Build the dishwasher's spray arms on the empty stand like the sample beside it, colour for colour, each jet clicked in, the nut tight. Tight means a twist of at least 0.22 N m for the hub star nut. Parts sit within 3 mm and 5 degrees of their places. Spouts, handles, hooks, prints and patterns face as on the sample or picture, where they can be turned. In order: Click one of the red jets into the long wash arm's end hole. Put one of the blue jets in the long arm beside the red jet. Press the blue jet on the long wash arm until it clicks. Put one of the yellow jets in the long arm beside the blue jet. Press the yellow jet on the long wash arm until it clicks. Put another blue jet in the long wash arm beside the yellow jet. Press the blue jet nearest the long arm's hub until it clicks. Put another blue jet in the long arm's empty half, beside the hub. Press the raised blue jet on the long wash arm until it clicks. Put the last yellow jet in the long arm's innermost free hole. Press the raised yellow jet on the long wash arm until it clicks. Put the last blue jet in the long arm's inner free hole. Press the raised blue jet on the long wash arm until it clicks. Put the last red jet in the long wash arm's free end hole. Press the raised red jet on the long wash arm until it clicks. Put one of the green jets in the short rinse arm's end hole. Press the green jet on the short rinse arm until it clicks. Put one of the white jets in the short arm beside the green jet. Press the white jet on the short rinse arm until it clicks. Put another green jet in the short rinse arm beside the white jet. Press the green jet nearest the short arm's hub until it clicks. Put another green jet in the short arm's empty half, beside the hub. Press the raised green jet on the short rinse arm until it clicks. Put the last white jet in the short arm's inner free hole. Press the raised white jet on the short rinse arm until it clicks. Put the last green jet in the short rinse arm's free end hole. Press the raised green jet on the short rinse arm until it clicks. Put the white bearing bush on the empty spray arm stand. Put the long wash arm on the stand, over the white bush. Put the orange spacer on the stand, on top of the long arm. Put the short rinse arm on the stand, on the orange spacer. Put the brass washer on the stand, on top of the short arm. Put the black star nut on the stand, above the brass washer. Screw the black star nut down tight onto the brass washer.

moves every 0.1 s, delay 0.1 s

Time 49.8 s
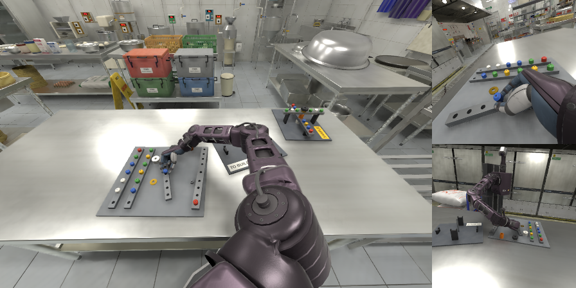C544 R448625336485558420402500519006t513525605i513550605m505537560r492534554l482533549e531579335 E448544

hold
R500498499
R500495499i500498500
R500493499
R500493499
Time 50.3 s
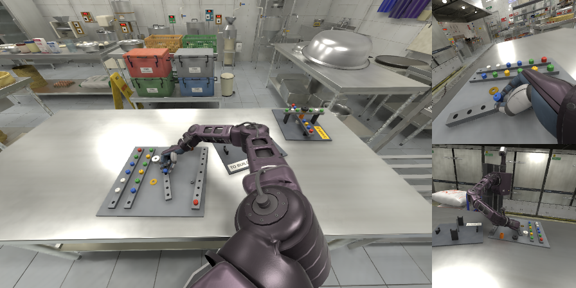C545 R448624336485559420402500519005t513525605i513549605m505537560r492534553l482533548e531579335 E448544

R500495498
hold
R500499499
hold
R499500499
R498504499497500501500
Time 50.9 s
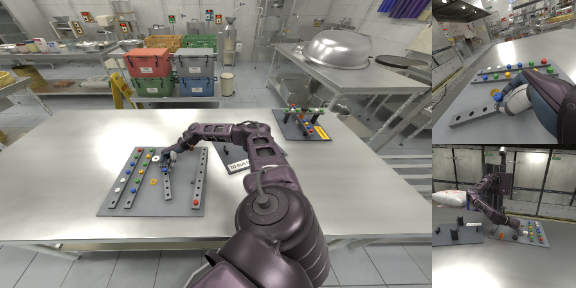C545 R448622336485558420402500519005t513525605i513550606m505537560r492534553l482533548e532578335 E448544

R497507499495500501500
R498507499
R499506499
R500506499
R500507499
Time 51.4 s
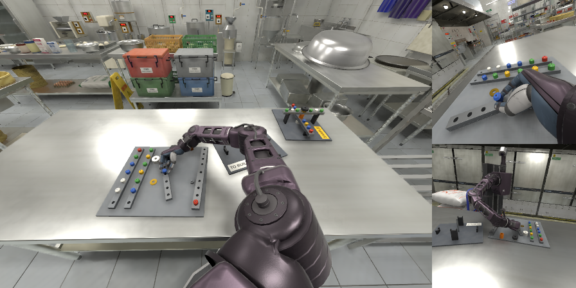C545 R447625336484555418402500519005t513525605i513550606m505537560r492534553l482533548e529581335 E448544

R500507499
hold
hold
R500503499
R500500499
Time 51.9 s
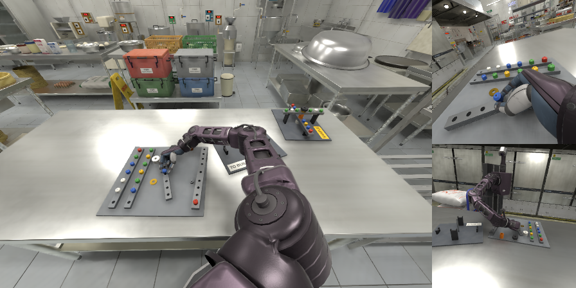C544 R446625337484556419402498519005t513525605i513550606m505537560r491534552l482533547e529581335 E448544

R500498499
R500496499
R500496499
hold
hold
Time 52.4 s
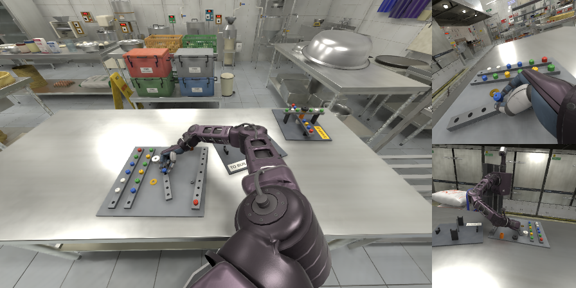C545 R447624336484555418402500519005t513525605i513550606m505537560r492534553l482533548e530580335 E448544

hold
R501495499503499500500
R503491500507499500500
R504492501513498499500
R505495502517498499500
R506497503518497499500
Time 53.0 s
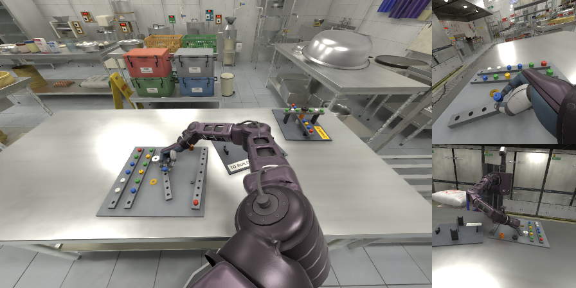C545 R448622337486563423401499517005t513525605i513550606m505537560r492534553l482533548e532577335 E448544

R507498503518497499500
R507499503519497499500
R507499502519498498500
R507499502519498498500
R507500502519497499500
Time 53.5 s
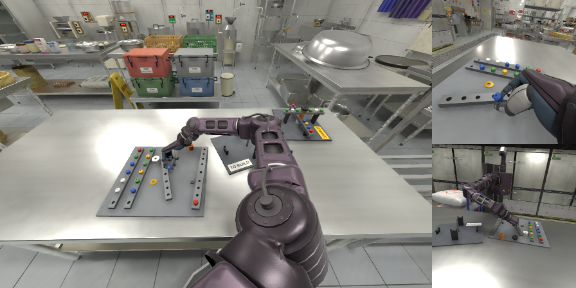C545 R452622340490585449401496511005t513525605i513550606m505537560r492534553l482533548e538571336 E448544

R506500502519497499500
R506500501519497498500
R506500501518498498500
R506500501518498499500
R506500502519497499500
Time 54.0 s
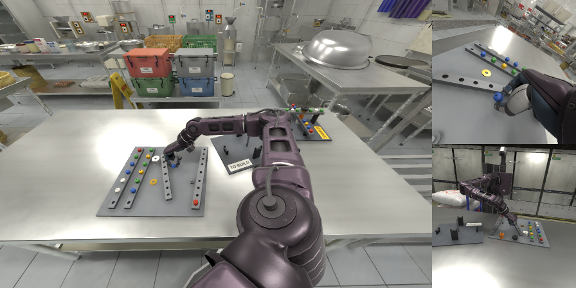C545 R455622342494598480400495505005t513525605i513550606m505537560r492534553l482533548e544566335 E448544

R506500502519497499500
R507501502519497498500
R507502502519497498500
R507502502519497499500
R507502503519498499500
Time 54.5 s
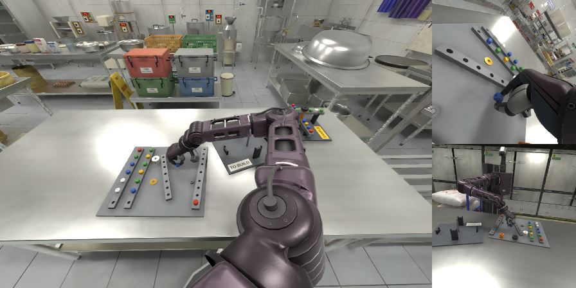C545 R459623345496599514400497498005t513525605i513550606m505537560r492534553l482533548e548564334 E448544

R506503502519498498500
R505503502518497498500
R505504502516497499500
R504506501512498500500
R503508500507499500500
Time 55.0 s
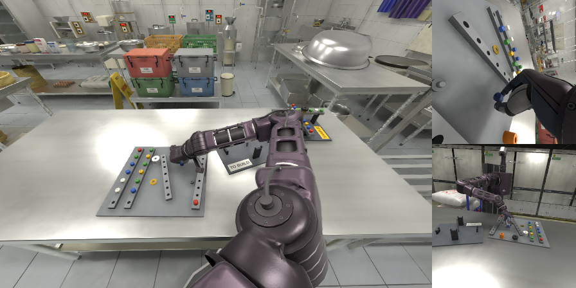C545 R462624347496589545400500493005t513525605i513550606m505537560r492534553l482533548e551565333 E448544

R501509500
R500506500
hold
hold
hold
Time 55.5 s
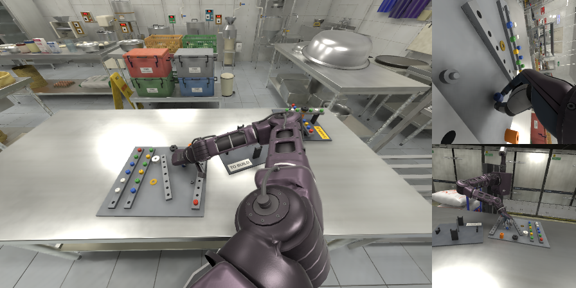C545 R463627348496586550400500492005t513525605i513550606m505537560r492534553l482533548e551566333 E448544

Rt500501500i500498500
Rt500501500i500499500
Rt500498500i500502500
Rt500496500i499505500
Rt500491499i499512499m500500501r500500501l500500501
Rt500494500i499510500r500500502
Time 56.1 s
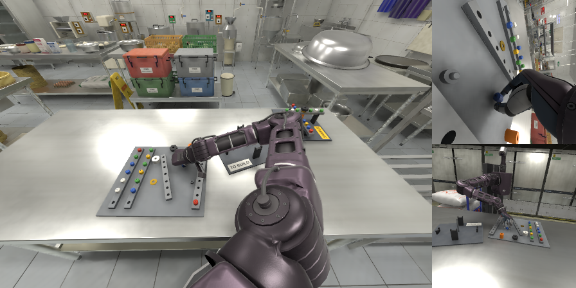C545 R463627348496586550400500492008t512523605i513551606m505537560r492534553l482533548e551566333 E448544

Rt500497500i500506500m500500502l500500501
Ri500501500l501500501
R500500499501499500500t500501500r500500501l501500501
R500500498502498500500
R501500497505495501500l500500501
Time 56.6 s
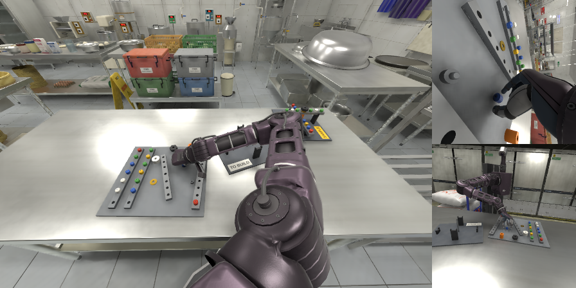C545 R463627348496586551400500491018t512518605i512560606m505537562r492534555l482533549e551566333 E448544

R502500497508491502500
R502501496510488502500
R502502495510487502500
R502501496510488502500
R502501496509489502500
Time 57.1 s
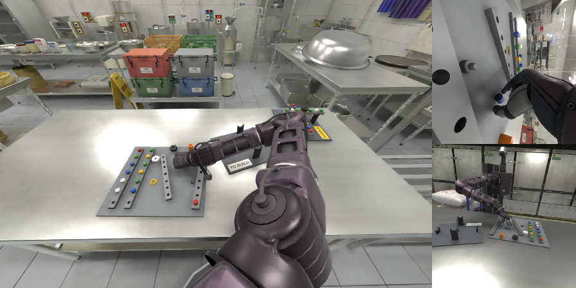C545 R463628347484578560403499475017t512518604i512560606m505537562r492534555l482533550e554566332 E448544

R501501497507491501500
R501500498504494501500
hold
R500500499501499500500
hold
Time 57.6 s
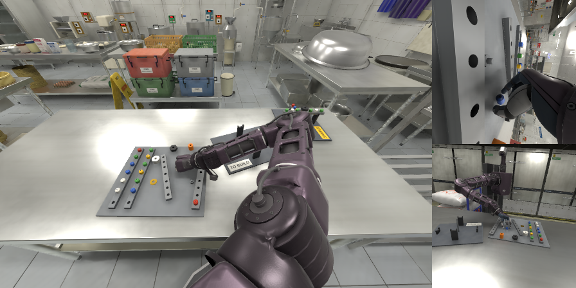C545 R464628346473571565407500462017t512518604i512560606m505537562r492534555l482533550e556565330 E448544

hold
hold
Rt500505500i500494500
hold
Rt500505500i500494500
Rt500504500i501494500
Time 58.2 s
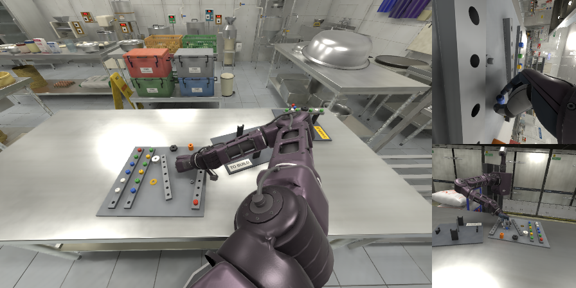C545 R464628346473571565408500462011t513522604i513555606m505537562r492534555l482533550e556565330 E448544

Rt500504500i501494500
Rt500504500i501494500
Rt500501500i500497499
Rt500502499i500497498m500500499r500500499l500500499
hold
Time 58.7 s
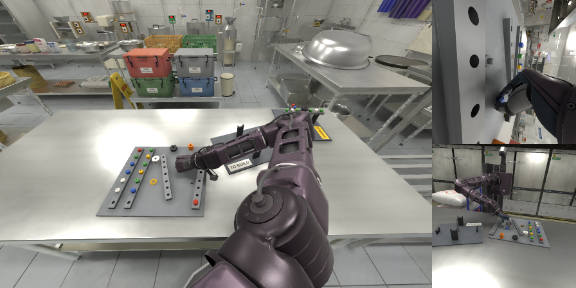C545 R464628346473571565408500462007t512524605i513551606m505537562r492534555l482533550e556565331 E448544

Ri500498499m500500498r500500498
R499496499l500500499
R499489499
R498485499497501500500
R497487498492503500500
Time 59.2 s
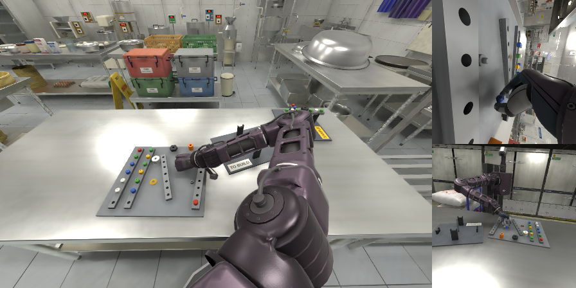C545 R464625346473571565408500462007t512524604i513551605m505537560r492534553l482533549e557564330 E448544

R495491498487504499500
R494495498484505498500
R493496497483505498500
R493497497482505499500
R492497496482505499500
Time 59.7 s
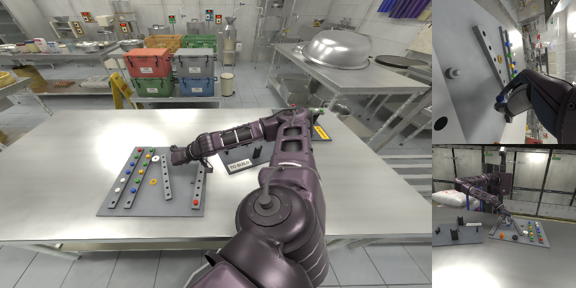C545 R462622344480586547405494470007t512525604i513551605m505537560r492534553l482533548e555563331 E448544

R491496496482505498500
R491496496482505498500
R492497496482505499500
R493498496482505499500
R493497496482505498500e490500504
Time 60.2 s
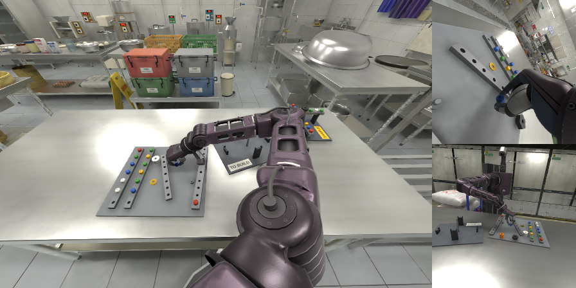C545 R458621342486597517402489482007t512525604i513551605m505537560r492534553l482533548e551563333 E448544

R493497497482505498500e490499504
R493498497482506498500
R493498496482506498500
R493498496482505499500
R493498496482505499500
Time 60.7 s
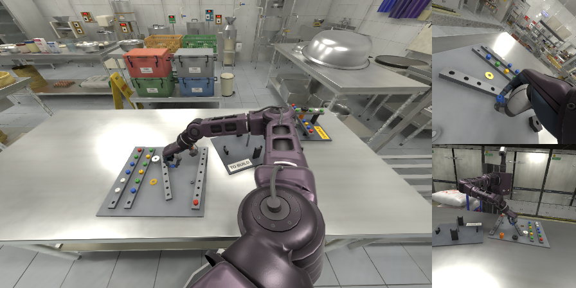C545 R454620339490598486401489495007t512525604i513551605m505537560r492534553l482533548e546564335 E448544

R493498497482505499500
R492498497482505498500
R492498496482505498500
R493499495482505498500
R493499496483505499500
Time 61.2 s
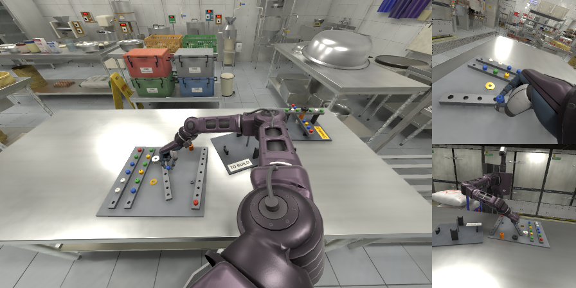C545 R451619337490589455401493508007t512525604i513551605m505537560r492534553l482533548e540567336 E448544

R494499497483505499500
R495500498482505498500
R496503498485505498500
R497507497491503499500
R498507498496501500500
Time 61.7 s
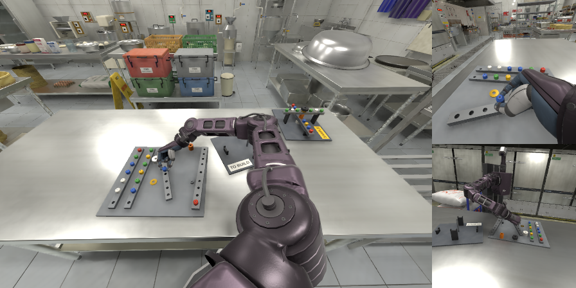C545 R448619335487572432402500518007t512525604i513551605m505537560r492534553l482533548e536571336 E448544

hold
hold
hold
R499501498500500496500
R498503499500500493500
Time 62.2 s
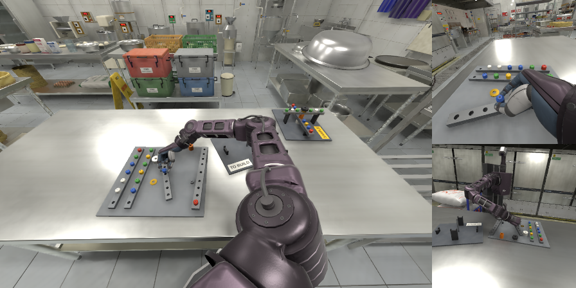C545 R448621335488571430402500518007t512525604i513551605m505537560r492534553l482533548e534573336 E448544

R498504499500500494500
R499504499
R500504499
R500504499
R500504499
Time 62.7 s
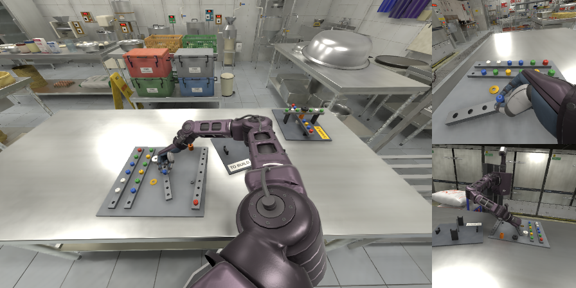C545 R447623335492571430402507518007t512525604i513551605m505537560r492534553l482533548e532573337 E448544

R500504499
hold
hold
hold
R500500499
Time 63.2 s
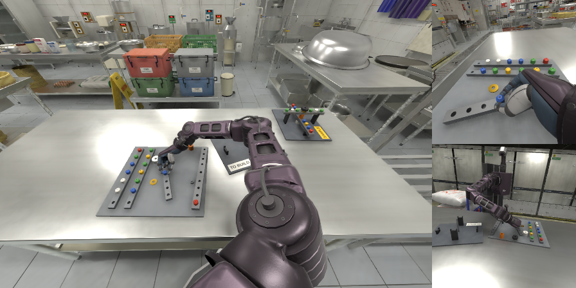C545 R447624335492571430402507518007t512525604i513551605m505537560r492534553l482533548e532574336 E448544

R500501499
hold
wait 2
Rt500501500i500499500
Rt500499500i500499500
Rt500498500i500502500
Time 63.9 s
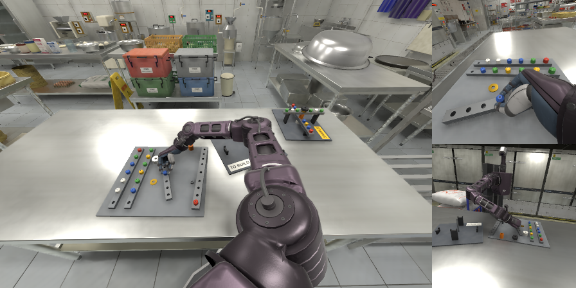C545 R447625335492571430402507518007t512524604i513551605m505537560r492534553l482533548e532574336 E448544

Rt500496500i500504500
Rt500492500i500511500m500500501r500500501
Rt500494500i499509500l500500501
R500500499t500497500m500500502r500500502
Ri500502500
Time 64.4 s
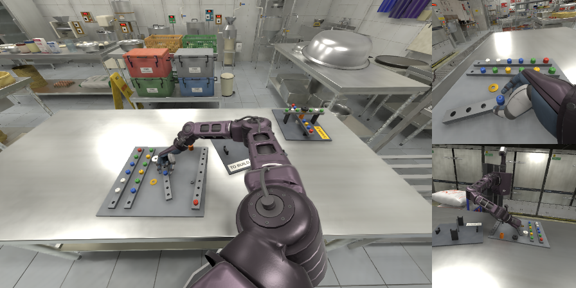C545 R447625335492571430402507518019t512517604i513561605m505537561r492534554l482533549e532574336 E448544

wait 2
R500496499
R500490499l501500501e501493502
R500485499501500500500e503491502
R500483498502498500500e502491502
R500486498506495502500
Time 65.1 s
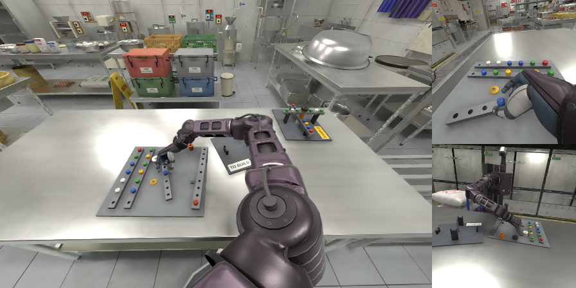C545 R447622335492572431402507518019t512517604i513562605m505537562r492534555l482533550e532572337 E448544

R499491498511491503500
R499493497513488504500
R500494497514487504500
R500494498515487504500
R500495497515487504500
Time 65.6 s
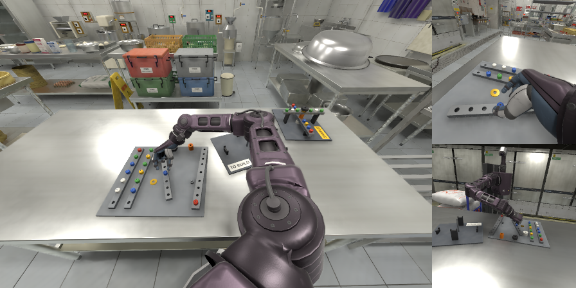C545 R447617335498583444400499502019t512517604i513562605m505537562r492534556l483533550e532569338 E448544

R500495496514487505500
R500494497514487505500
R500494497514488504500
R500495497514488504500
R500495497515487504500
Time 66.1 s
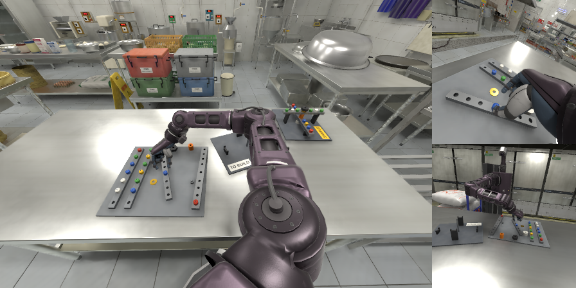C545 R448615335501595468403494478019t512517604i513562605m505537562r492534556l483533550e532567338 E448544

R500495497515487504500
R501496497512489504500
R501497497509492503500
R501498498507494502500
R500498498505496501500
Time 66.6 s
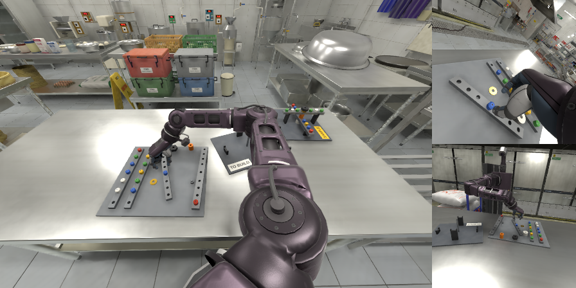C545 R448613334498600491410494457019t512517604i513562605m505537562r492534556l483533550e533565338 E448544

R500498499504497501500
R500499498503497501500
R500499498502498501500
hold
hold
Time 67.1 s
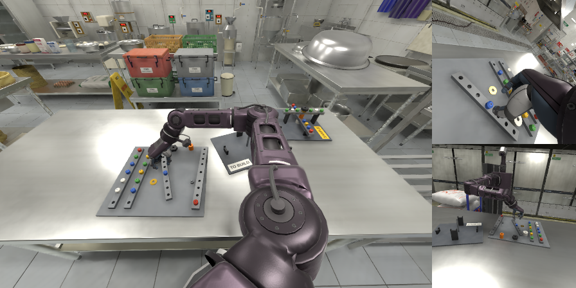C545 R448612334496600497413496451019t512517604i513562605m505537562r492534556l483533550e534565338 E448544

hold
Rt500497501i500504501m500500504
Rt500489501i501513501m499502517
Rt500479500i504520500m499519535
Rt501477498i505522498m500546537
Rt501482498i506515498m501546525
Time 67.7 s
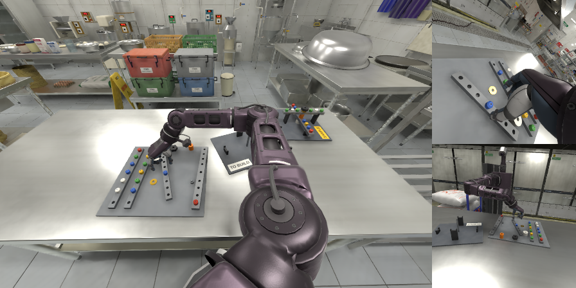C545 R448612334496600497413496451046t512503606i515578606m504544589r492534556l483533550e534565338 E448544

Rm501536508
Rt500496499
hold
hold
Rt500509501i500495501m500494500
Rt500517501i500488501m500488500
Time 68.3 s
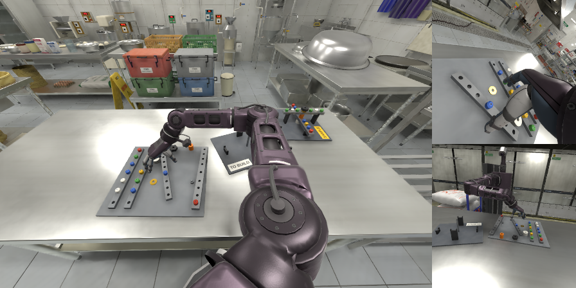C545 R448612334496600497413495451081t513490603i520589605m505589605r492534556l483533550e534565338 E448544

Ri500487500m500488500
Rt500513500i500489500m500488500
Rt500514500i500490500m500488500
Rt500514500i500488500m500488500
Rt500506500i500489500m500488500
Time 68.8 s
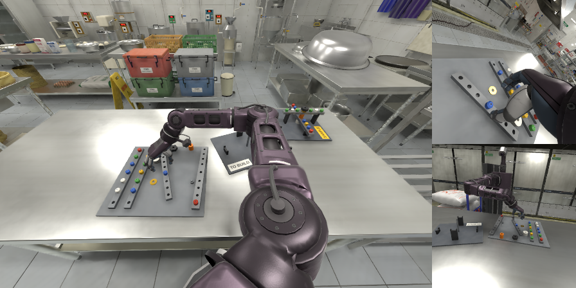C545 R448612334496600497413495451049t513510604i520572606m505572605r492534556l483533550e534565338 E448544

Rt500503500i500490500m500493500
Rt500502500m500495500
Rm500496500
Ri500497499m500498499
Rt501514497i499492498m500492498r500500498l500500498
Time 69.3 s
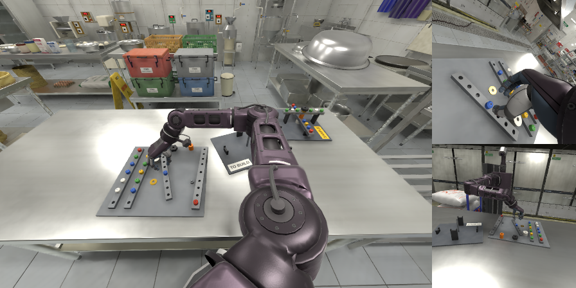C545 R448612334496600497413496451028t513519604i520558606m505560605r492534556l483533550e534565338 E448544

R500501499t500504499i500498499m500498499r499500500l500500499
R500506499t500499501i500503501m500501501l499500500
R500513499t499494501r500500501l500500501e499501500
R500519499
R500521499501500500500
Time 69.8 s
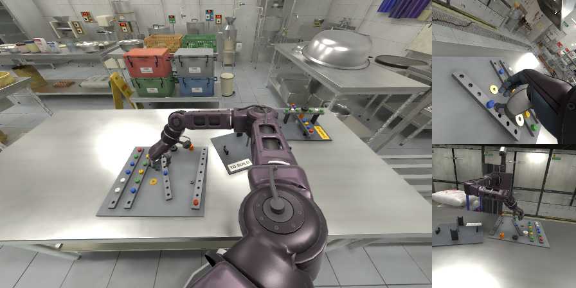C545 R448615334496600497413496451023t513522604i520557605m505558605r491534555l482533550e533565338 E448544

R500518499
R500513499
R500508499
hold
hold
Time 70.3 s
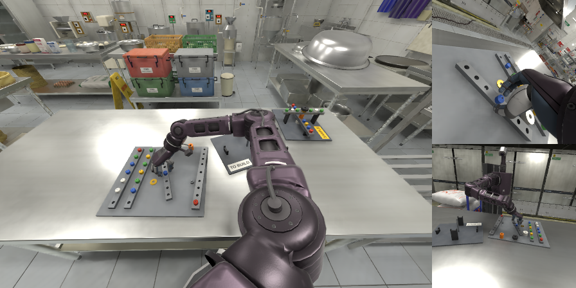C545 R448624334496600498413496451025t513521604i520558606m505558605r492534555l482533550e533568338 E448544

hold
Rt500504501i500494500m500495500
R500499498
Rt500504500i500493499m500494499
R500499499t500506500i500493500m500494500
Rt500506500i500494500m500495500
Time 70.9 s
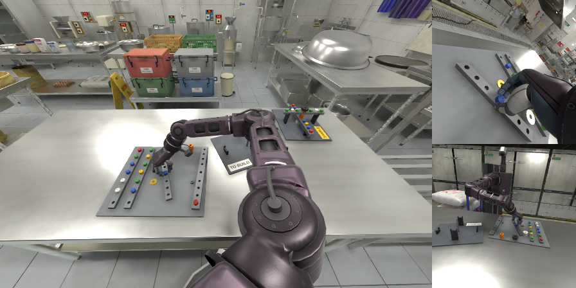C545 R448624334496600498413496451015t513525605i520552605m505553605r492534555l482533550e533568338 E448544

Rt500505500i500495500m501500500
Rt500506498i499497498m500497498
Rt501515494i499493496m500493496r500500498l500500498
Rt502517493i498492496m499491496
Rr500500497l501500498
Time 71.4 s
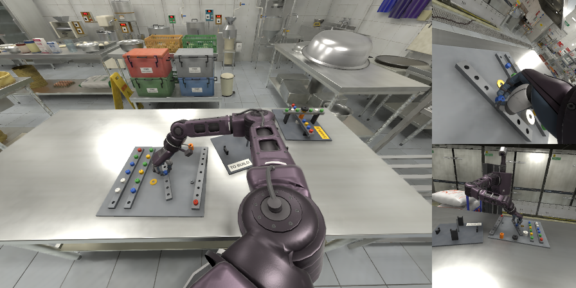C545 R448624334496600498413496451009t513528604i520549605m506551605r492534555l482533549e533568338 E448544

Rm499491496l501500498
Ri499492497r500500498
R500496498r500500498l500500498
R502491497
R509488493r500500498l500500498
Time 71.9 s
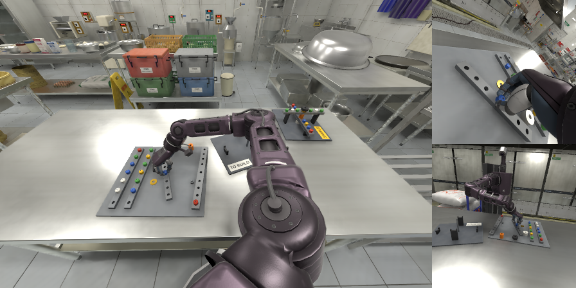C545 R448623334496600498413496451008t513528604i521548605m505551605r492534551l483533546e533568338 E448544

R519490486
R530493479r500500498l500501498
R538495474t501517494i498492497m500490496r500501498
R542496471t502519493i497490497
R544497469t502521492i497489496m500488495l500501499
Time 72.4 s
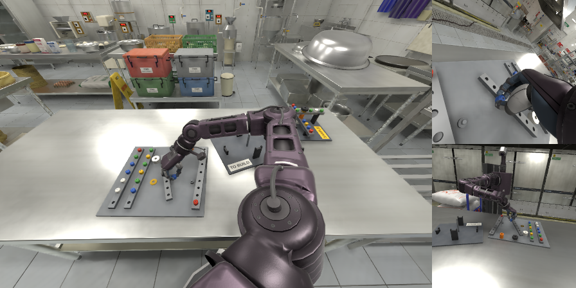C545 R462619325496600499413496451008t513528604i521548605m505551605r492534549l482534544e545564335 E448544

R542498470t502522491r499501499
R538498473
R530499479m499488494
R519499486
R509500492t502519492i498491496m499490495r500501499
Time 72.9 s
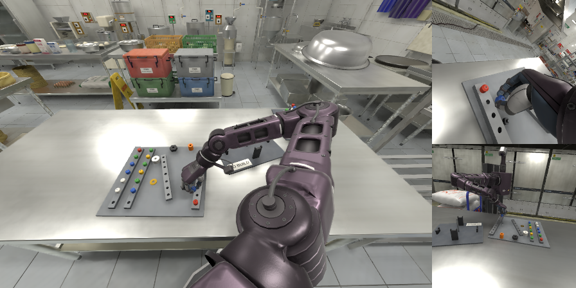C544 R481618312496600499413496451008t513528604i520548605m505550605r491535548l482535543e564555327 E448544

R503500497t501516494i499493497m500491496
R500500499
hold
hold
hold
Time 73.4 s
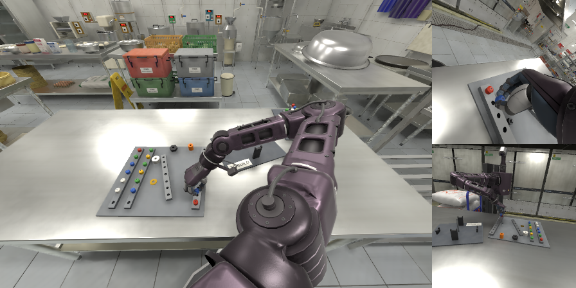C545 R483617311496600498413496451008t513528604i521548605m506551605r491536547l482535543e567554325 E448544

hold
R498500500
hold
R499500500
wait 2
R499506498501500500500
R499512498
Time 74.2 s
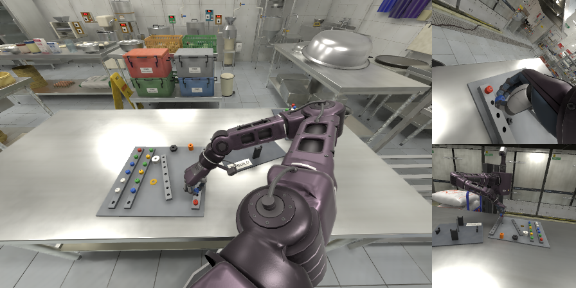C545 R483618311496600498413496451008t513528604i521548605m506551605r491536547l482535543e566554325 E448544

R499513498501500500500
R499510499
R499506499
Rt502518493i498492497m499490495
Rt502521492i498491497m499489495
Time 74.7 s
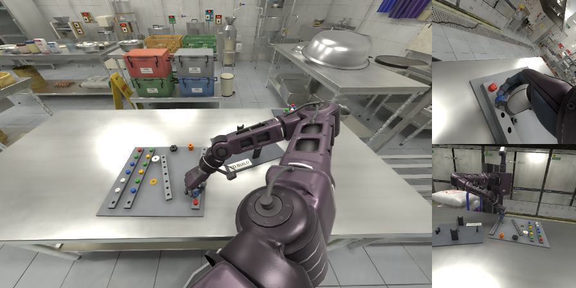C544 R483622311496600500413496451008t513528604i520548605m506550605r491536547l482535543e565555326 E448544

Rt503523491i497490496m499488494
R500504499
R500507500
R499509500500500499500
R499510501
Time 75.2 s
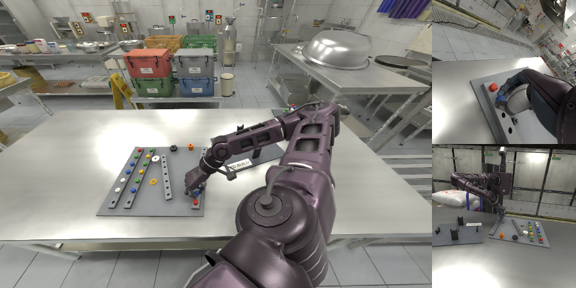C544 R483622311495600500413496451008t513528604i519547605m505550604r491536547l482535543e565555326 E448544

R499510501i498489496m499490496
hold
hold
R499509501
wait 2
R499510501
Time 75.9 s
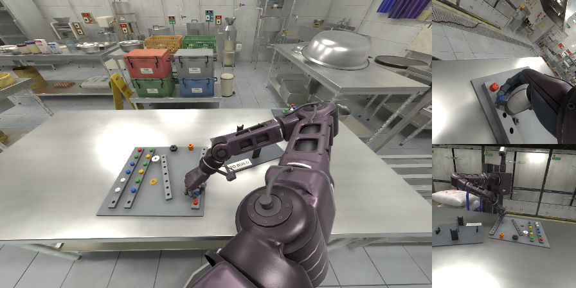C544 R482623311496600500413496451008t513528604i520547605m505550604r491536547l482535543e564556327 E448544

R499511501
hold
hold
R499504501t501517494i498492497m500492497
R499501501t500506498i499497499m500497499
